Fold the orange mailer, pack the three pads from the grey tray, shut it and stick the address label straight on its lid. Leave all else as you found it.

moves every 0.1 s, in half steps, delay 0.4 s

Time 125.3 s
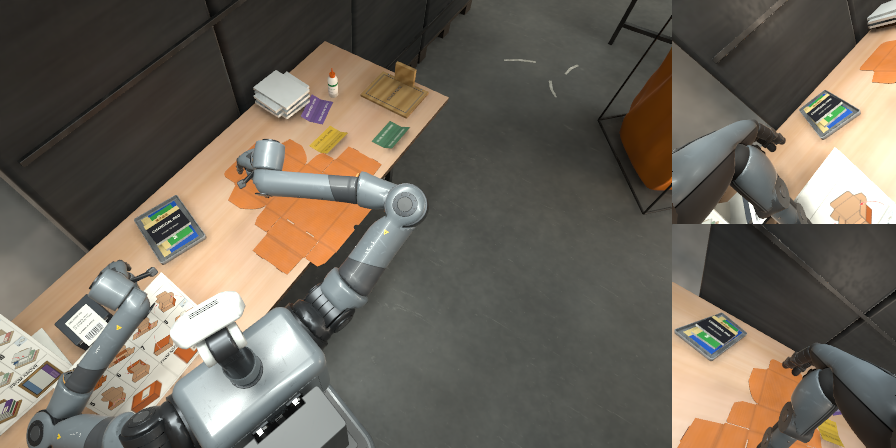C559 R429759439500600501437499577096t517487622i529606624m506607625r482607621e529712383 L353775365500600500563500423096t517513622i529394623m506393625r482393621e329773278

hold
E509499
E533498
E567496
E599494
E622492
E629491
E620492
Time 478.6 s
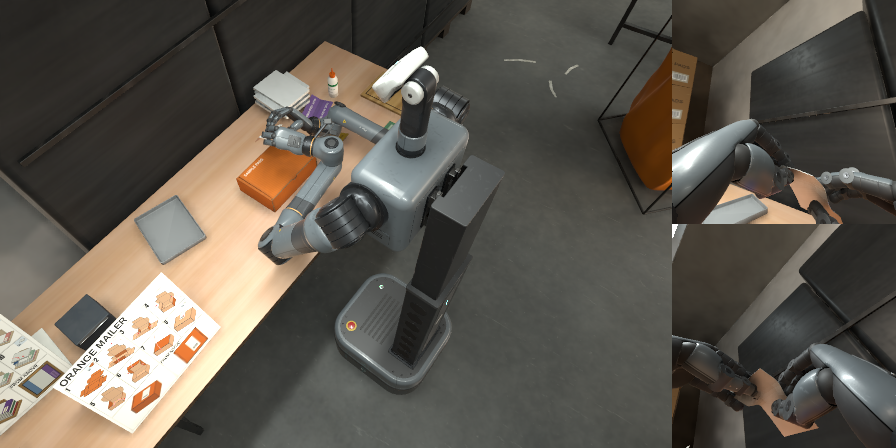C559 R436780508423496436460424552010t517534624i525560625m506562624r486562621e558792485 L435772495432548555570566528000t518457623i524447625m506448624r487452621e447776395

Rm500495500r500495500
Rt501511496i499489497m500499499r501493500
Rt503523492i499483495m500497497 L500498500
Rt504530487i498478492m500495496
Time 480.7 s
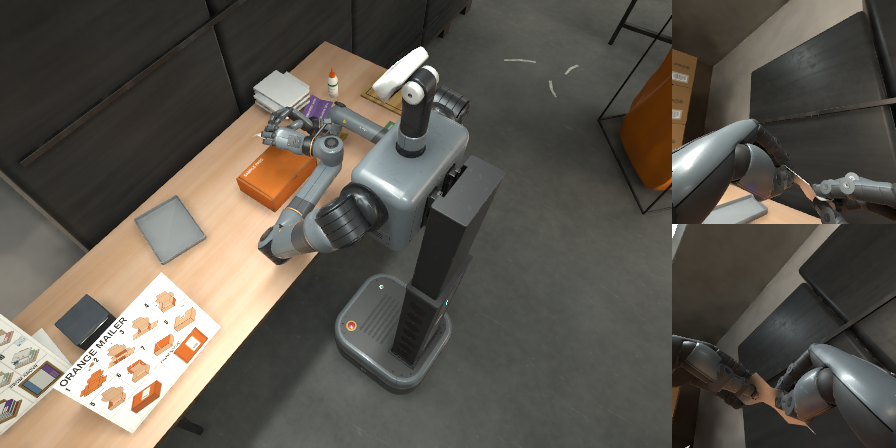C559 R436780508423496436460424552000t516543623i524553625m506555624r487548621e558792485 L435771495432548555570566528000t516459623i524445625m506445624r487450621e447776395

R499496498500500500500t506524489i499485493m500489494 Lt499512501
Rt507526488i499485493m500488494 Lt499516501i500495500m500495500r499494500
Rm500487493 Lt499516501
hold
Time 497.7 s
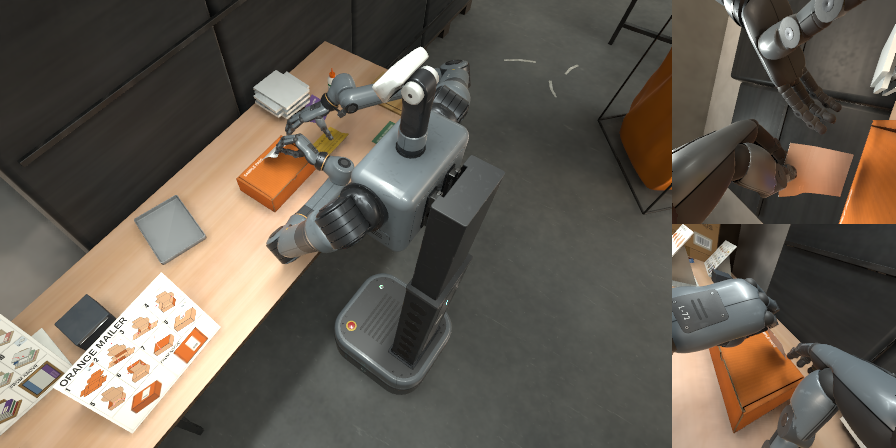C559 R462802518487597480401488502096t517472615i531622613m506623615r480622611e582751529 L442793495407535508525579443000t524455622i524444625m506448623r487452621e452779397

L511526491
L511524491496500495500
L509522493495500494500
L506512495
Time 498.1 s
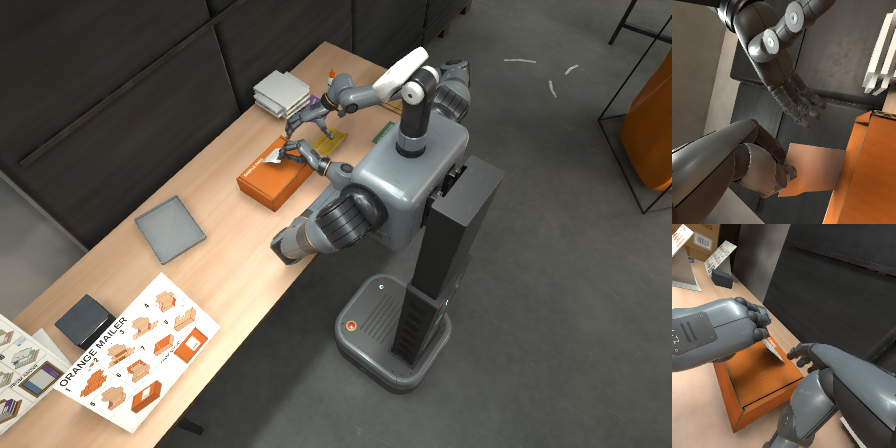C559 R462802518487597480401488502096t516471614i531621614m506623615r480622611e582751529 L443799494407535508525579443000t524455622i524444625m506448623r487452621e455781397

hold
hold
L500500500
L500502500499500498500
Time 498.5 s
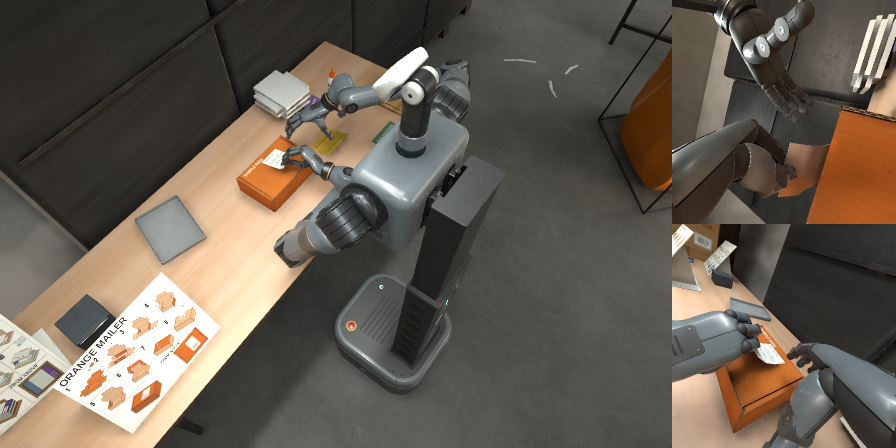C559 R462802518487597480401488502096t516471614i531621614m506623615r480622611e582751529 L446804492408539507528576441000t524455622i524444625m506448623r487452621e457783396

L503506498496500495500
L505510496494500492500t503479489i498522489m500505497
L505514496491500489500
L503512495489500486500
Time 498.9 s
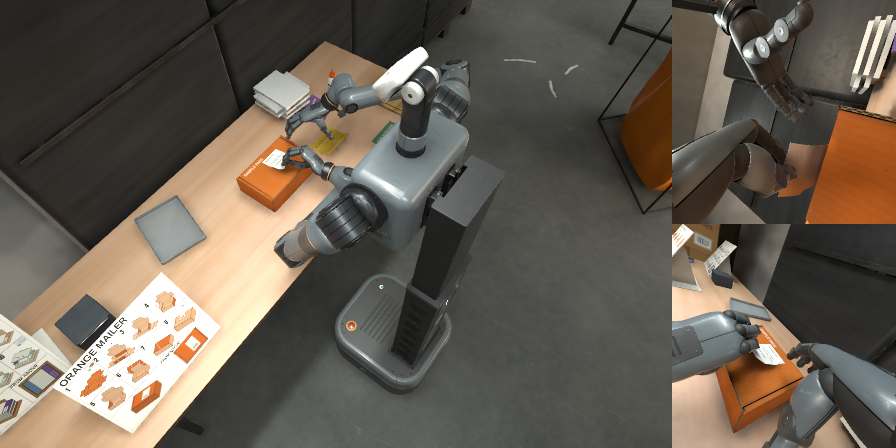C559 R462802518487597480401488502096t516471614i531621614m506623615r480622611e582751529 L446804492408540507528576441000t524455622i524444625m506448623r487452621e457783396

L503506498
L502502499498500497500
Le494496502
hold
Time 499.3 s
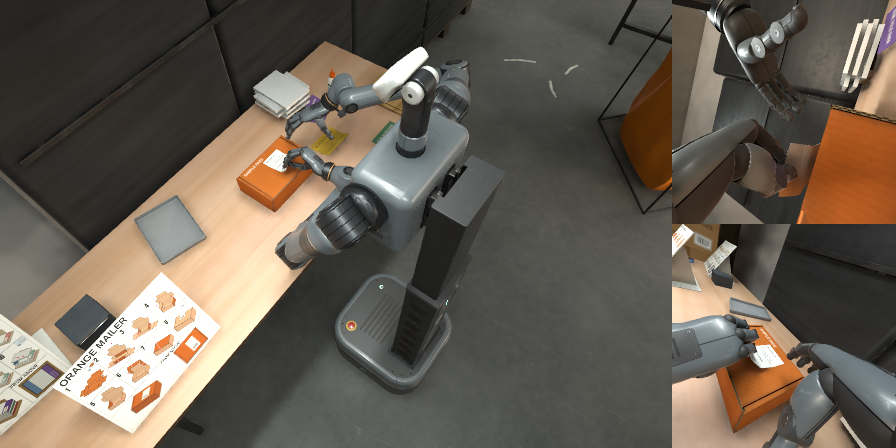C559 R462802518487597480401488502096t516471614i531621614m506623615r480622611e582751529 L447807492411546505533571437000t524455622i524445625m506448623r487452621e458784395

hold
hold
hold
hold
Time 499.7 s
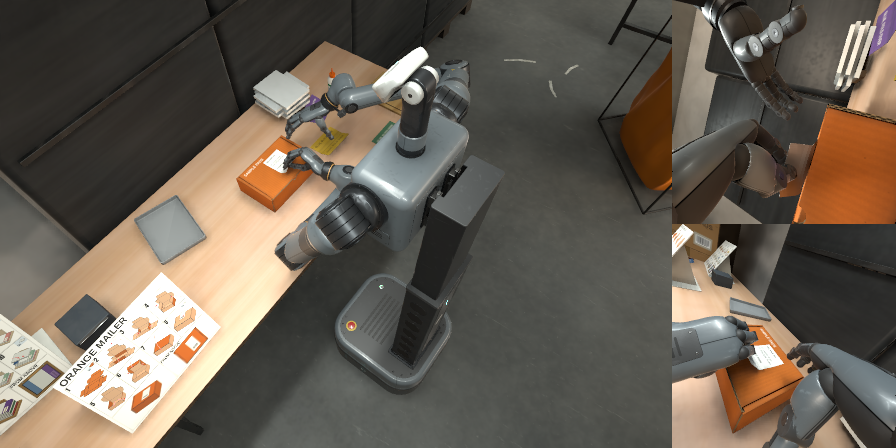C559 R462802518487597480401488502096t516471614i531621614m506623615r480622611e582751529 L447807491413549504535568436000t524455622i524445625m506449623r487452621e458784394

L503498498
hold
L502500499
hold
hold
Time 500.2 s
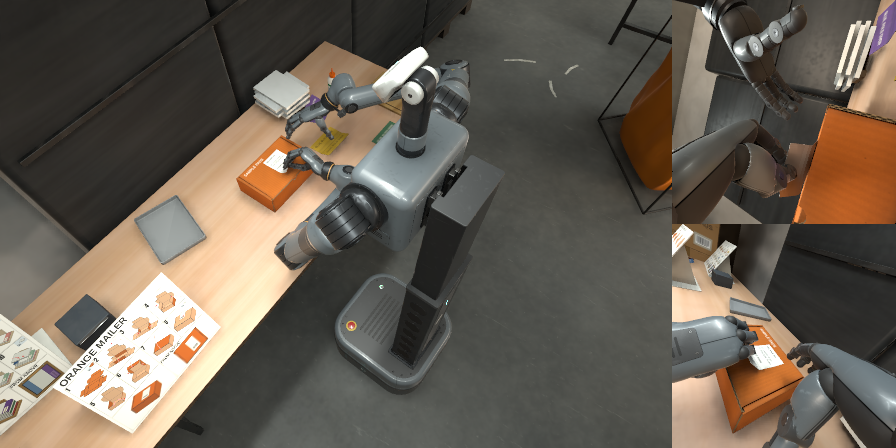C559 R462802518487597480401488502096t516471614i531621614m506623615r480622611e582751529 L447807491413549504535568436000t524455622i524444625m506449623r487452621e457783394

R490506487
R481514472
R472520461
R468522456
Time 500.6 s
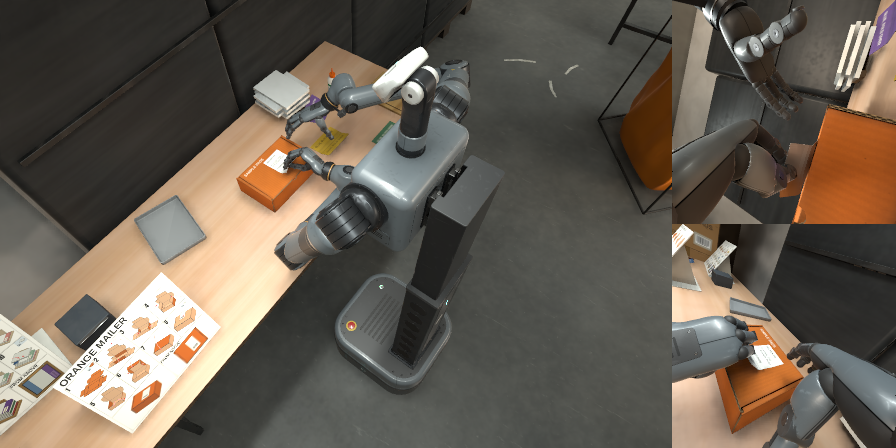C559 R462802518487597480401488502096t516471614i531621614m506623615r480622611e582751529 L447807491413549504535568436000t524455622i524445625m506449623r487452621e457783394

R468524456
R472526461i500499500r500499500 Lm500504498
R480526475501498502500t500501501m500499501
R489528486m500501500r500499501
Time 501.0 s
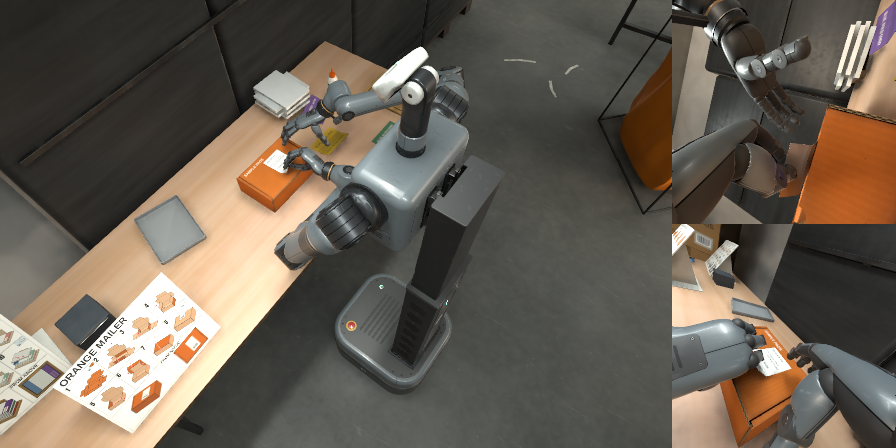C559 R458805511488597479401488502096t516471614i531621614m506623615r480622611e579756528 L447807491413549504535568436000t524455622i524445625m506449623r487452621e457783394

R495526494t500503502i500499501m500499500
R498524497500498500500t500500499i500500501m500498502r500499501
R499522498t500499499i500501500m500498501
R498520501t500505502i500498501m500497501
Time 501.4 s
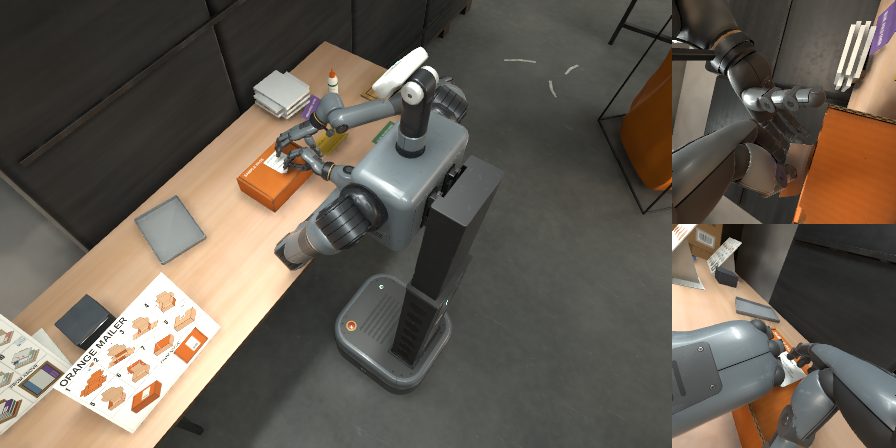C559 R453810505488597480401488501096t517471614i531621614m506622615r481621612e573764525 L447807491413549504535568436000t524455622i524445625m506449623r487452621e457783394

Rt500512505i500494502m500495501
Rt500511505
R501514502m500495502r501494504
Rt499504502i500499501r501493505
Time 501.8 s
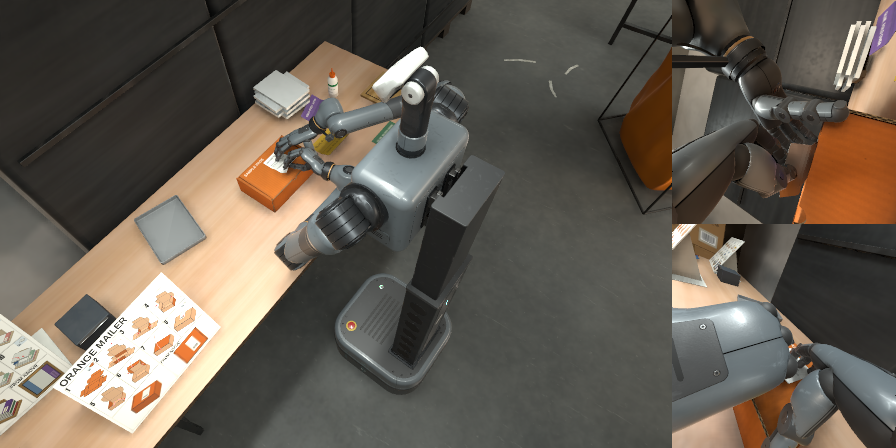C559 R451815504486597480401486500096t517473615i531621614m506621616r481621612e571766524 L447807491413549504535568436000t524455622i524444625m506449623r487452621e457783394

R501512502t499502500i500501500 L498500501t501484492i499518492m500502499
Rm500496502 L497496505t500494498i499506498m500501500
Rt499501501 L496492508t500501500i500499500m500499500r500499500
Rt499500500m500497502r501492504 L495494507t500501500m500499500r500498500
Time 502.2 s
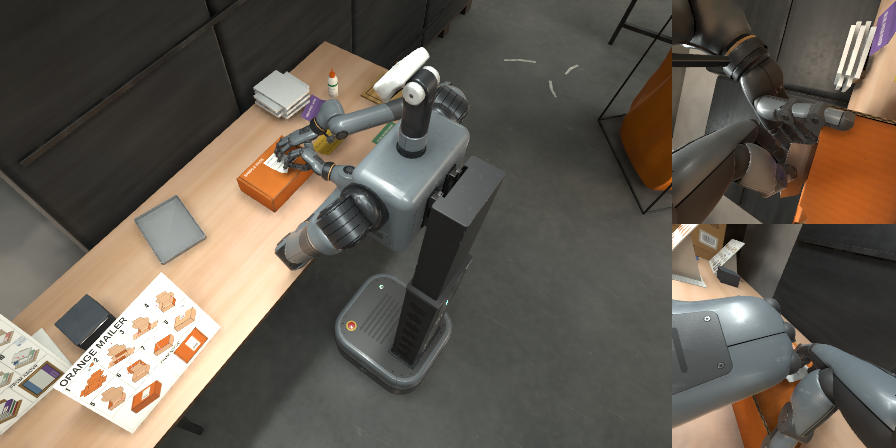C559 R452816504485597481401485500096t517481619i530615616m506621615r480622612e572766523 L447807491413549504535568436000t525455622i524444625m506449623r487452621e457783394

Rt499499499i500501500 L498498504t501501500i500498500m500498500r500497500
Rt500501500 L503502498t500502500i500498500m500497500r500497500
Rm500497502 L511502491t499506500i501494500m500493500r499493500
Rt500499500 L516502488t495510501i500496500m500493501r499493500
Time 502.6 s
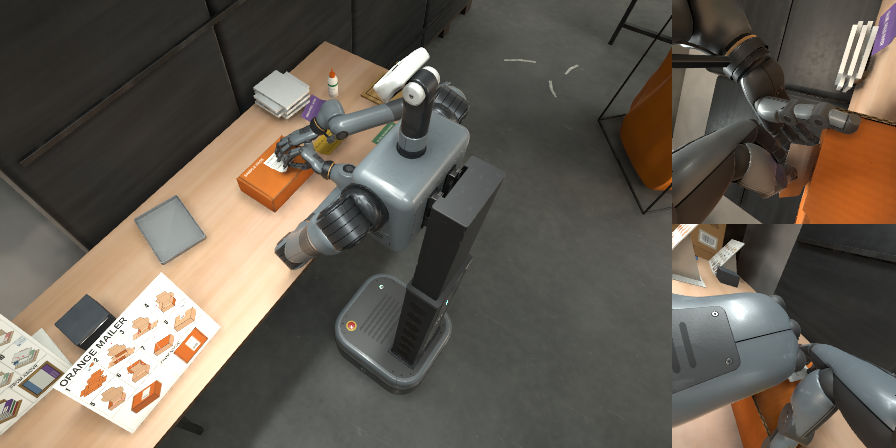C559 R451815504484597481401484500096t517480619i530616616m506620616r481621613e572767523 L447806492413549504535568436000t524457622i524443625m506448623r487451621e457783395

Rt499499499 L519500485t493512501r499493500
R502516503498500491500t499498499i500501500m500499501 L526498482t492512502m500497501r499494500
L528496481t491509500
Rr501494503 L525496483t493504500
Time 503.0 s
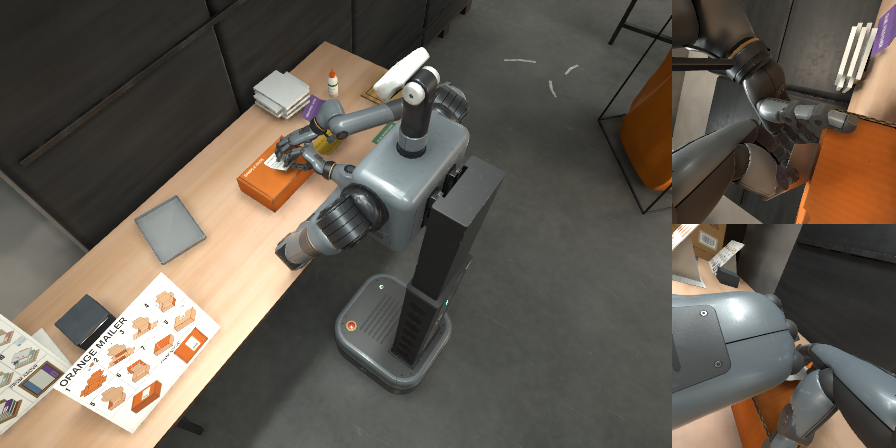C559 R451815504484597481401484500096t517479618i530617616m506619617r481620614e572767523 L448806491413549504535568436002t526460622i525439625m506443623r487446621e458784394

R502514503t500497499i500501499m500501499r500501498 L516500488t498498500
L508500494t502496500
R502514503 Li500500499
Rt500498499
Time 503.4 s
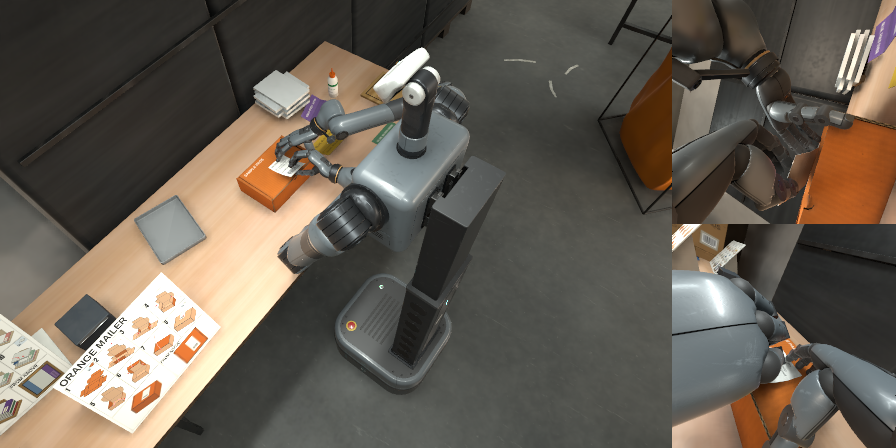C559 R451815504484597481401483499096t517477617i530618616m506619617r481619614e572767523 L454805487413549504535568436017t516472624i525438625m506439624r486439621e459785393

L497502502
Rr500498501 Lt500499500
Rm500498502
Rr500497502 L495502504
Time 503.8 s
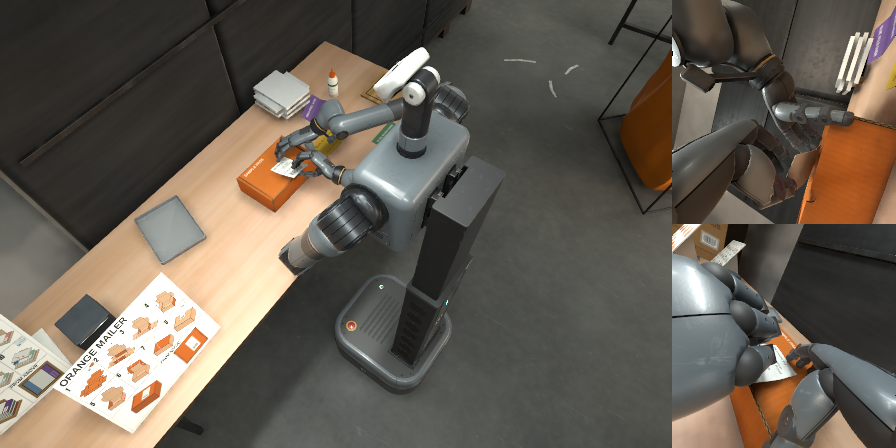C559 R452816504485597481401484499096t517475616i530619615m506621615r481621612e572766523 L456805485413549504535568436014t516470623i525438625m506439624r486438621e460786391

L494504505
R500512503
Rm500498502r500497502
Rm500498502
Rr500497502
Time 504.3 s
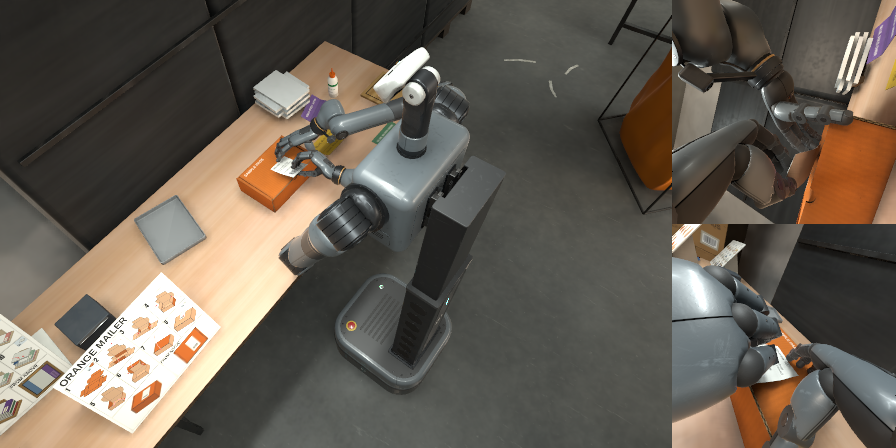C559 R452816504485597481401484499096t517473616i530619615m506621616r481621612e572766523 L456805486413549504535568436013t517468623i525438624m506439624r486438621e460785392

R500510503
R500500503m500498502r500497501
R500490503
R501482504r500497501 L494500505
